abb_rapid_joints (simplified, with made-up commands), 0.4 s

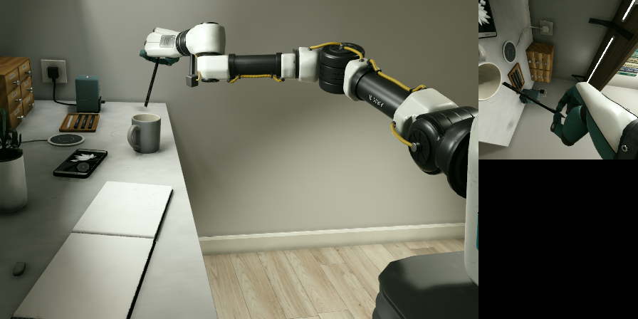R joints 6 101 72 30 -31 17, 523 -821 245, 6 -88 -47, 98 -5 21, 0, tips 18 35 106, 19 53 108, 6 44 64, -10 42 57, -22 41 52. Torso joints 127. Camera 575 342 437, -24 -89 -38, -97 23 8
MoveAbsJ [6.0,101.0,71.5,30.2,-31.3,17.2], v10, fine, tool0;
g_MoveTo 0.0;
Set_thumb [18.0,35.5,106.3];
Set_index [19.0,52.5,107.6];
Set_middle [6.4,44.2,64.4];
Set_ring [-10.4,42.4,57.3];
Set_little [-21.8,41.4,52.4];
Set_torso [126.7];

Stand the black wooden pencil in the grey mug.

MoveAbsJ [1.8,100.8,70.7,28.1,-29.6,21.6], v80, fine, tool0;
Set_thumb [18.0,38.7,105.0];
Set_index [20.0,47.8,104.7];
Set_middle [6.3,44.5,65.1];
Set_ring [-10.5,42.7,57.1];
Set_little [-21.5,41.4,52.5];
